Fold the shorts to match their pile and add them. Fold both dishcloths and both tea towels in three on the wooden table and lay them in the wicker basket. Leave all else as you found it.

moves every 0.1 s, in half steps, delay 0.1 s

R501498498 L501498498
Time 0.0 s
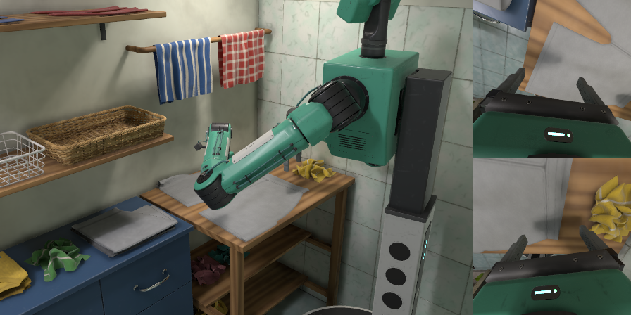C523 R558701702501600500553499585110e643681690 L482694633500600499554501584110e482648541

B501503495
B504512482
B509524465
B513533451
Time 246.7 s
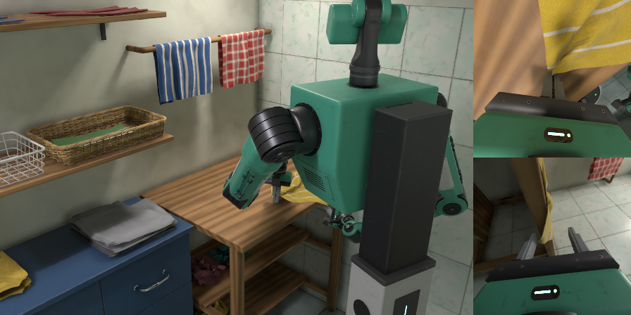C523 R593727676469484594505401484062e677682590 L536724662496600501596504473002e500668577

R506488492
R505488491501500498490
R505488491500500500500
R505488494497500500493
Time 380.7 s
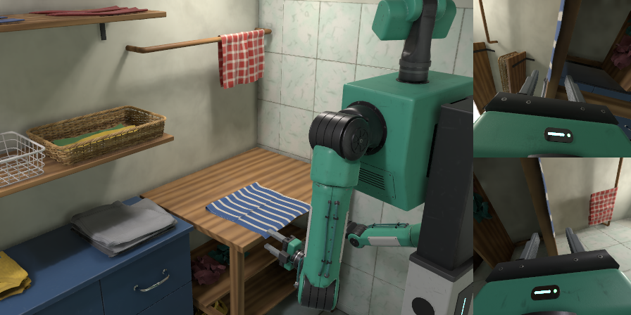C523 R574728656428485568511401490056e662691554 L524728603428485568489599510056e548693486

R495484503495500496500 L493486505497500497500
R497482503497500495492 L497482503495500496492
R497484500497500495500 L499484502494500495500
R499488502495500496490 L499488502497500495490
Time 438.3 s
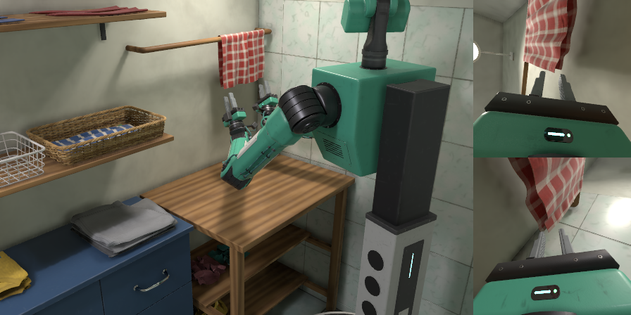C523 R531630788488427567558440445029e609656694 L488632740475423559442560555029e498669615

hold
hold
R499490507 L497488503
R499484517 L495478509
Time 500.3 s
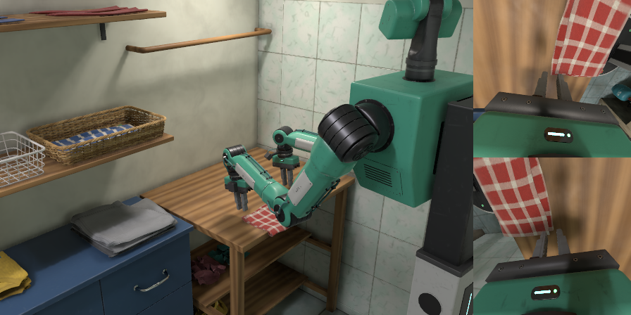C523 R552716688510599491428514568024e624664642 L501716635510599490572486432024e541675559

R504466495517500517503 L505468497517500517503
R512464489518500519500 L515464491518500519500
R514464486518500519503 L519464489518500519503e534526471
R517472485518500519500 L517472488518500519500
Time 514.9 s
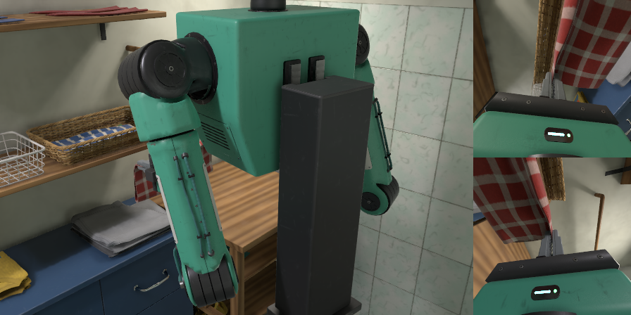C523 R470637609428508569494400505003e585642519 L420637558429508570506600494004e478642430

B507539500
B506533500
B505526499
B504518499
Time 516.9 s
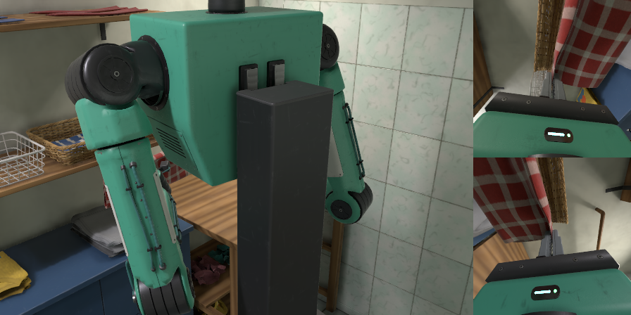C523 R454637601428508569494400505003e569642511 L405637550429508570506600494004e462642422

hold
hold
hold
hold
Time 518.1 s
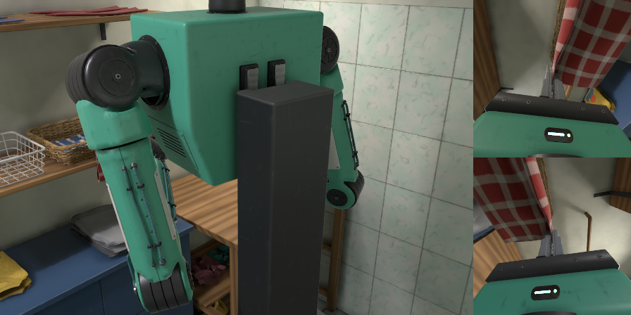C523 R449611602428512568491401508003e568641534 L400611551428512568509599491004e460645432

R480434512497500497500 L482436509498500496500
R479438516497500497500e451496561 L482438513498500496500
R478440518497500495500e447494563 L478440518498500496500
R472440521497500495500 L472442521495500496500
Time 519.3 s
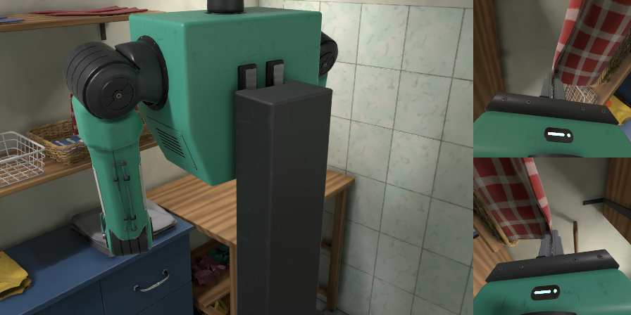C523 R429584621430525567482403517003e535632570 L380584570430524567517597483004e434641475

R460500534497500497500 L460500534498500496500
R458500536495500496500 L458502536498500496500
R460500534497500495500 L460502534495500496500
R460502534497500495500e461480517 L461500533495500496500
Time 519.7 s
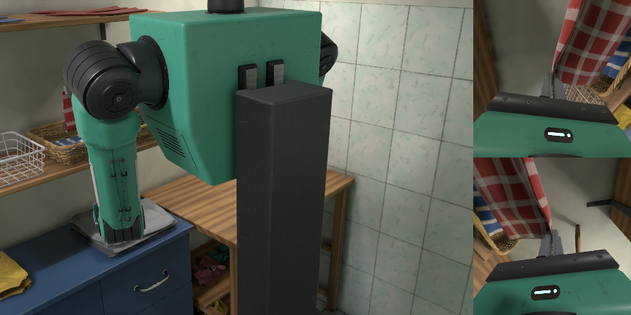C523 R420585630431529566479404519003e527628575 L371585578430528566520596480004e427638482

R461502533497500497500e460482514 L461500533497500495500
R462500531497500497500e463480517 L464502532498500496500
R465502531495500496500e466478516 L465504531497500497500
R467502528495500496500e467478515 L467504528497500497500
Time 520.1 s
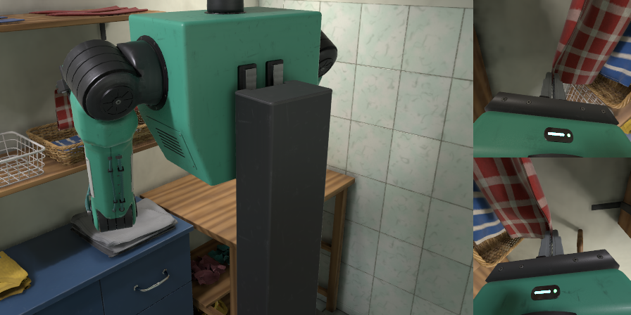C523 R411586638431532565477405523003e519623579 L362586587431532565523595478004e422633488

R469504526498500496500 L469506526497500495500
R470508525498500496500 L470506525
R470510525497500497500 L471508526497502497500
R471512526497500497500 L471512526497502497500
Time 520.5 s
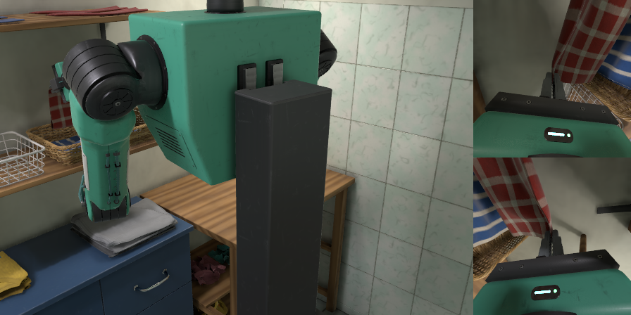C523 R404588645432536564474407525003e513619581 L355588593432535564526594475004e417630493

R473514524498500496500 L473514524498500496500
R474514523498500496500 L474516523497500495500
R475516521497500497500 L475516521
R475516521497500497500 L475518521497500497500
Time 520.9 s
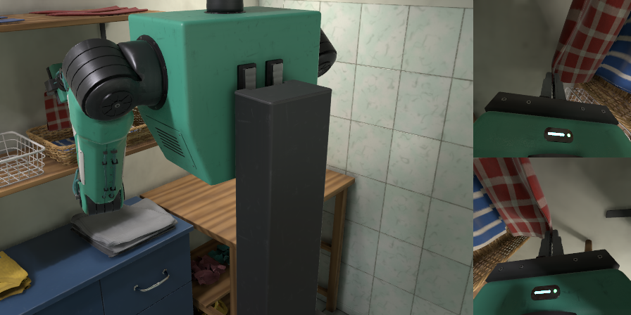C523 R398592651433539564472408527003e509616583 L349592599433539564528592473004e414627496

R478516518497500497500 L478518518497500497500
R487510510 L487508510
hold
hold
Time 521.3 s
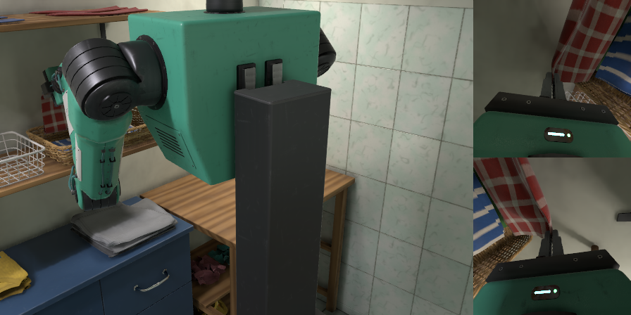C523 R394595654434540563471408528003e506614584 L345595602434540563529592472004e412625497

hold
hold
hold
hold
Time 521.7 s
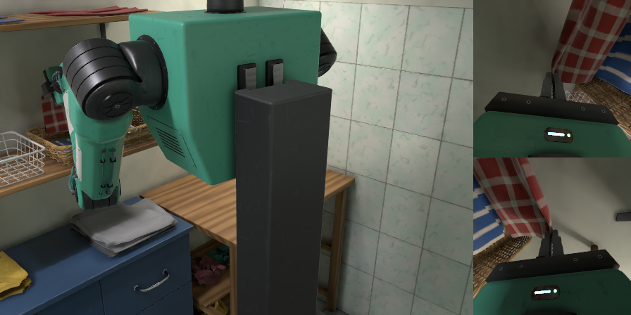C523 R395595654434540563471408528003e506614584 L346595602434540563529592472004e412625497

hold
hold
hold
hold
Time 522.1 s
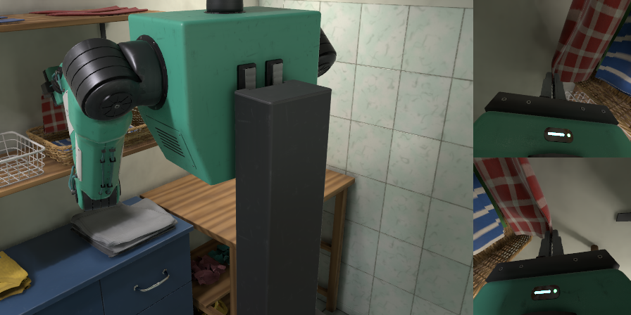C523 R395595654434540563471408528003e506614584 L346595602434540563529592472004e412625497

hold
hold
hold
hold
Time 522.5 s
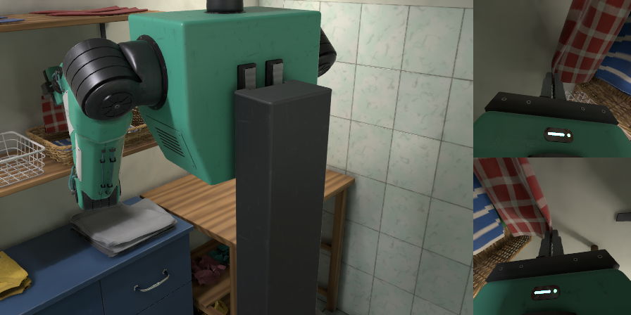C523 R395595654434540563471408528003e506614584 L346595602434540563529592472004e412625497

hold
hold
hold
hold
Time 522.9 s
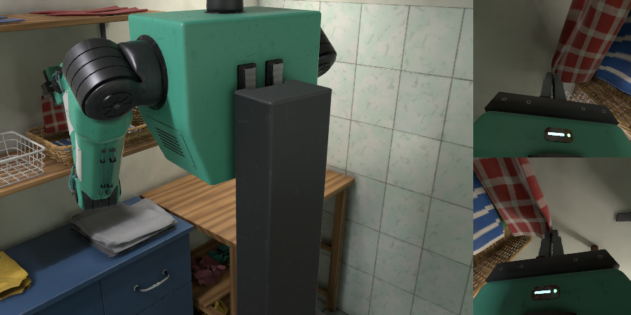C523 R395595654434540563471408528003e506614584 L346595602434540563529592472004e412625497

hold
hold
hold
hold
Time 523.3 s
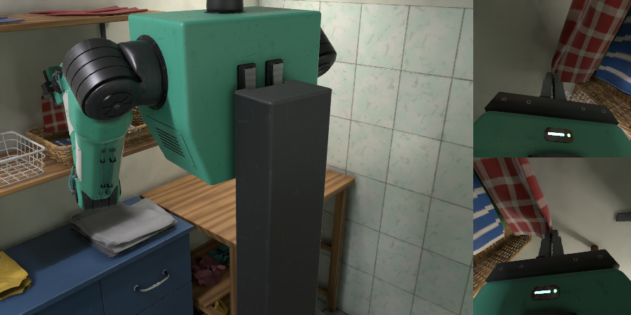C523 R395595654434540563471408528003e506614584 L346595602434540563529592472004e412625497

hold
hold
hold
hold
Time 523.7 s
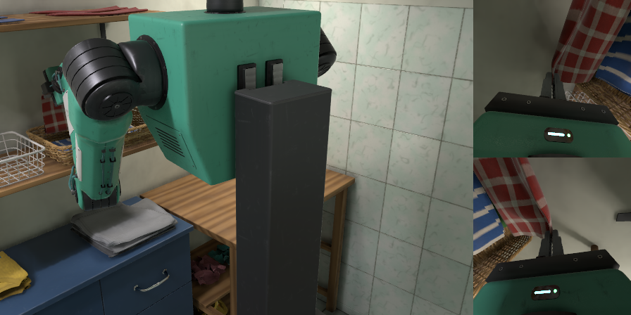C523 R395595654434540563471408528003e506614584 L346595602434540563529592472004e412625497

hold
hold
R501498496498500499500 L503500497498500499500e505496509
R501504496498500496500 L501504496498500496500
R501510498497500495500 L501510498497500495500
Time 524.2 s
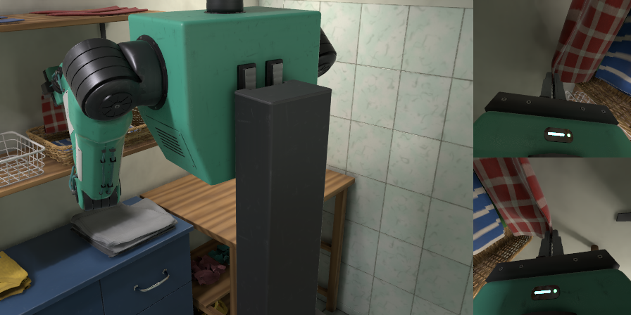C523 R395595654434541563470409528003e506614584 L346595602434541563530591471004e413625498

R500514497495500493500 L501514498495500493500
R500514497495500493500 L500516497495498493500
R500516497495498493500 L501516496494498495500
R503516497492498494500 L503514497494500495500
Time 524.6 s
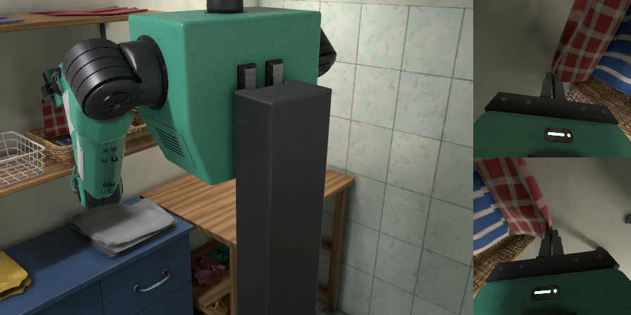C523 R394598654436546561466411531003e505613584 L345599602435546561534589468004e413625498

R505516494491500492500 L504516495493500492500
R506518492492500491500 L506518492492500491500
R510520488493500489500 L512518489490500490500
R514520486490500490500 L515520484490500490500
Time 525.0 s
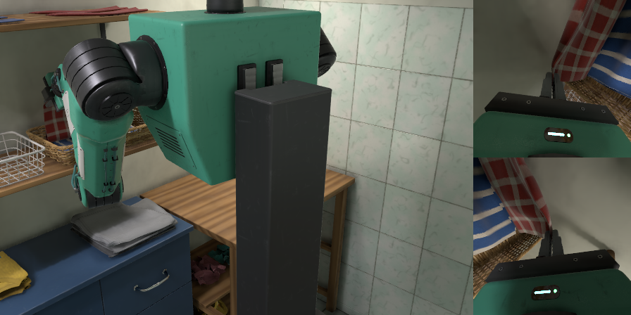C523 R395603653439554558461416537003e505613585 L346603601438553558539585463004e414625499

R519520482490500490500e497504495 L518520481490500490500
R521520481490500490500e499506494 L519522479490500490500
R520522478490500490500 L520522478490500490500
R522522479490500490500 L520522478490500490500
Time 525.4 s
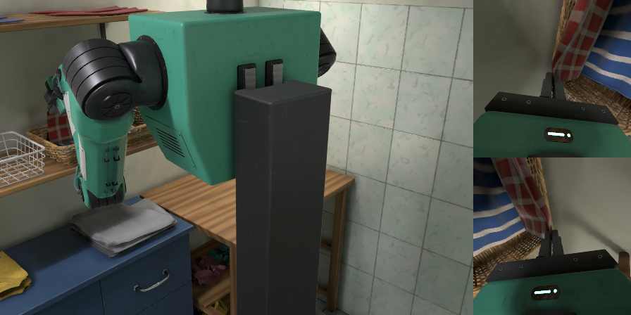C523 R399608649443562554454422542003e506614584 L350608598443562554545578457004e416626498

R522520479490500490500 L522520479490500490500
R519518479490500490500 L521520481490500490500
R518520481492500491500 L519520482492500491500
R517520483492500491500 L517520483492500491500
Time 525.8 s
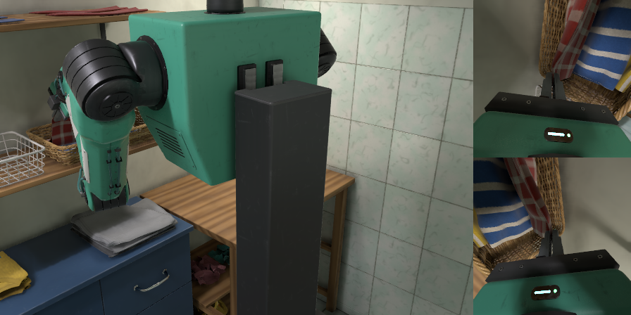C523 R403613645448570549449429548003e508615584 L354613594448570549551571452004e418627498

R517518483492500491500 L517518483492500491500
R517518483492500491500 L517518483492500491500
R517518483492500491500 L517518483492500491500
R517516483492500491500 L517518483492500491500
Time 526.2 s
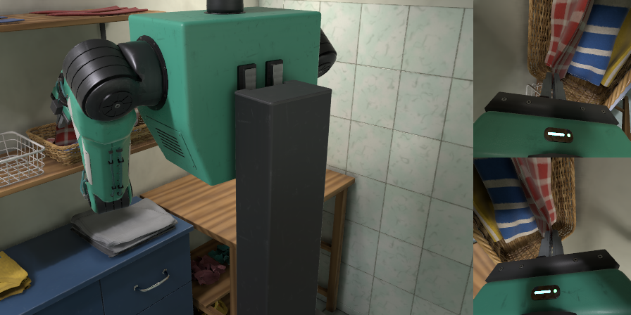C523 R407617642453576544444435552003e509616583 L358617590453576544555565448004e419628497

R515516484492500491500 L517518483492500491500
R515518484493500492500 L515516484493500492500
R517518483493500492500 L515516484493500492500
R517516483492500491500 L517518483492500491500
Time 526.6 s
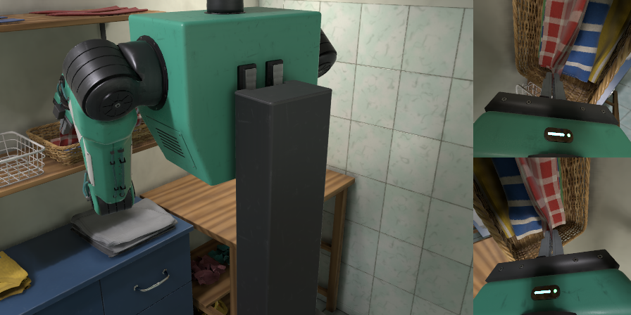C523 R410622639458581540440442555003e510617583 L361622587457581540559558445004e421629496

R515516484492500491500 L517518483492500491500
R514516486492500491500 L515516484492500491500
R510508490 L509508489
R505500494
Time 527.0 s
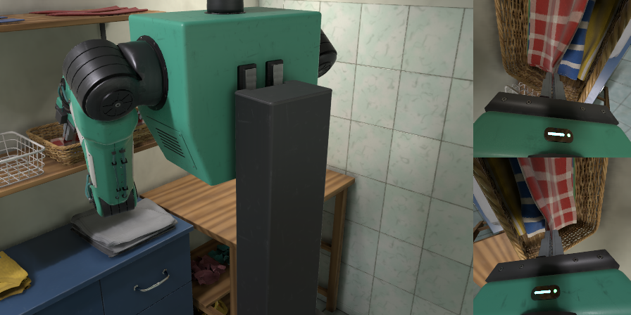C523 R413625636463586535437449559003e511617583 L365626584463586535563551441004e422629496

hold
hold
hold
R505502494498500499500 L505502494498502499500
R509506489 L509504489e509500502
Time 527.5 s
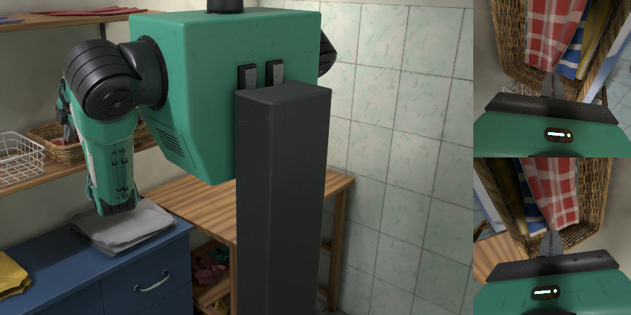C523 R414626636463586535437449559003e511618582 L365626584463586535563551441004e422629496

R510506488497502497500 L510506488497500497500
R510506488497502497500 L512504489497500497500
R509506489497500497500 L510506488497500497500
R508506491497500497500 L509508489497500497500
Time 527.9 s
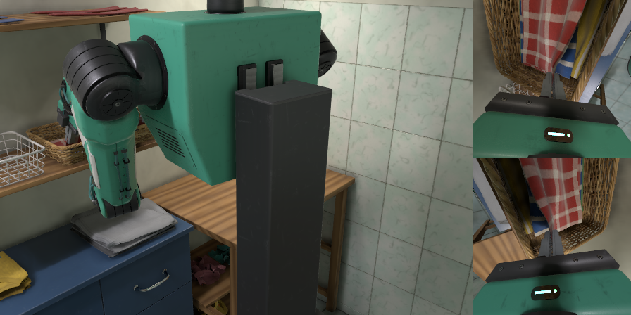C523 R416628634465587533437451560003e512619582 L367627582465587533563549440004e424630495

R508504491497500497500 L508508491497500495500
R508504491497500495500 L508506491497500495500
R505502494
hold
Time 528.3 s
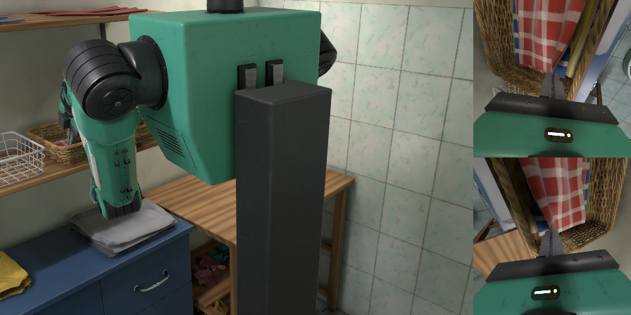C523 R417629632467589531435455561003e512619582 L368629580467589531565545439004e425630495

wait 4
R503498497
hold
hold
hold
R500496497500500500510 L501498496498500499510
R500496497498500499516 L501498496497500497516
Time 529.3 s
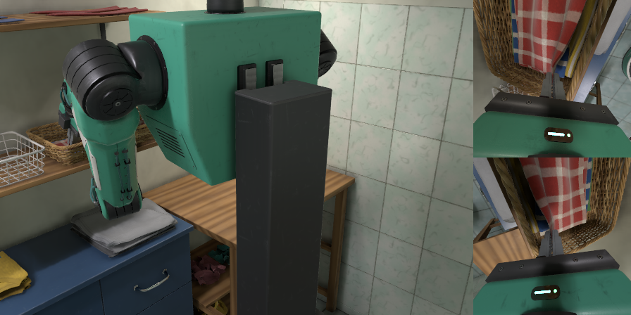C523 R417629632467589531435455561004e513619582 L368629580467589531565545439004e425630495

R500496497497500497500 L501498498497500497500
R500496497497500497500 L501498498497500497500
hold
hold
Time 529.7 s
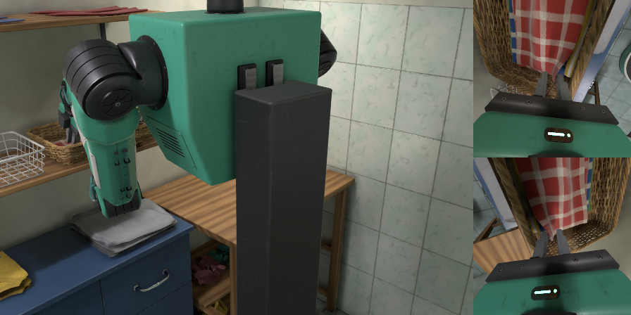C523 R417629632469590530435457562019e511618582 L368629580469591529565543438020e424629496

hold
hold
R504496495498498496500 L502494494500500497500
R505492494495498493500 L505492494497500495500
R505488494495500493500 L505488494495500493500
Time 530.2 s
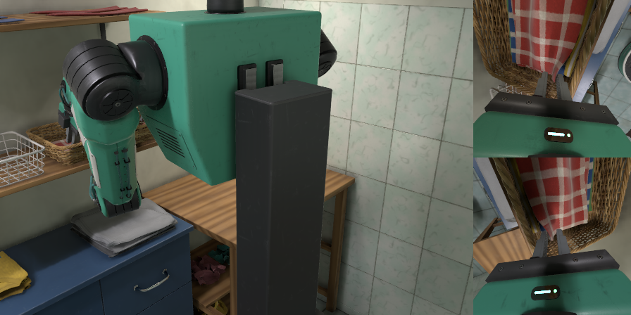C523 R418628632470591528433459562019e511617583 L369628580470591528566541437020e424629497

R506488492495500493500 L505486494495500493500
R506484492495500493500 L506482492495500493500
R506480492494500495503 L508480491497500495503
R508476491498500499500 L506478492500500500500
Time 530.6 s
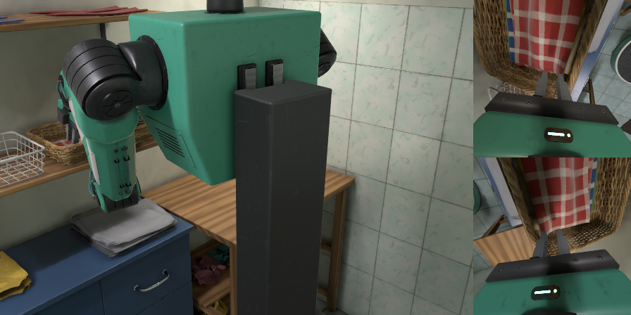C523 R419626631474594524432465564019e509615584 L370625579475594525568535436020e423627500

R508474491505500504500e500502497 L506474492505500504500
R508470491507500508500 L508468491505500507500
R508466491507500508500 L508466491507500508500
R509464492506500505500 L506466489507500508500
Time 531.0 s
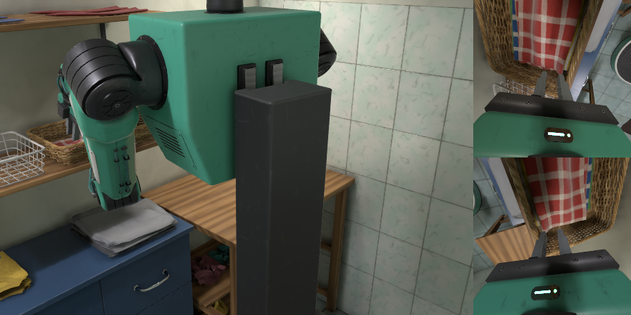C523 R420620629471592527433461563022e510616584 L371620578472592527567539437023e423627499

R510466490507500508504 L509466489507500508504
R511468486511500512500 L510466488511500512500e493508487
R515468484514500514500 L514468483516498515500e484518469
R518468481516500518500 L519470479517500517500e490520464
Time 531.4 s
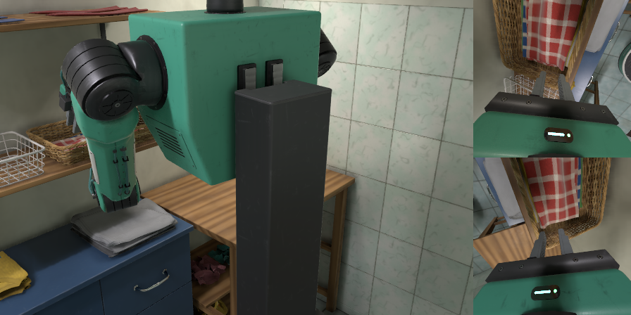C523 R422613628465588533436452560026e514618583 L373613576465587534563549440027e422629496

R520470478516500518504 L520472478516500518504
R523472478516500518500 L522472476516500518500
R523474478515500517500 L523474478516500515500
R514484486510500510500 L514484486508500509500
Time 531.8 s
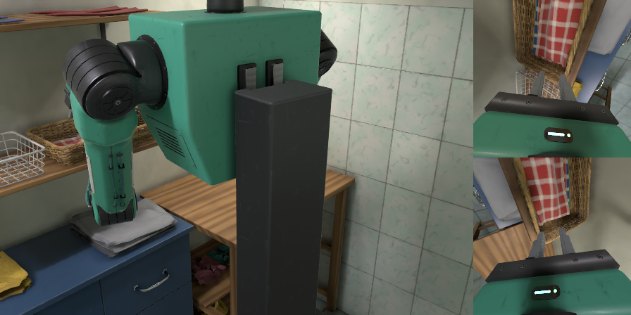C523 R427607623453577543444436553030e523623580 L378606571454577544556564448031e424634488

hold
R498498499
hold
hold
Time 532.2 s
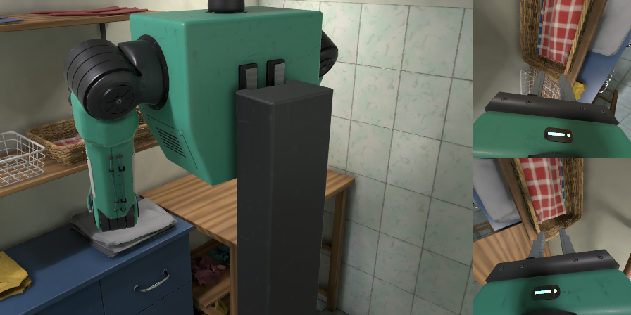C523 R428605622451575545446433551030e524623580 L379605570452574546554567449031e424634487

hold
R502496494 L504496495
L504498495
L501498496
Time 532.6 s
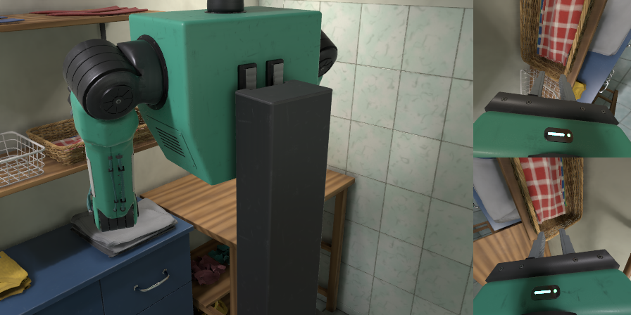C523 R428605622451575545446433551030e524623580 L379605570452575546554567449031e424634487

hold
hold
hold
R520500478507500508506 L514500476509500508506
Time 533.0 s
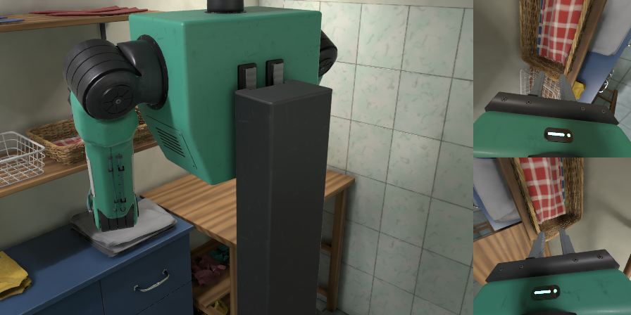C523 R428605622451575545445433551030e524623580 L379605570452575546554567449031e424634487

R540502463515500517513 L528502453516498515513
R548502456518502519500e568540457 L535502441518498519500
R545502457516502518507e566536453 L532504444518500519507
R541508461517500517500e570532451 L526510449516500518500
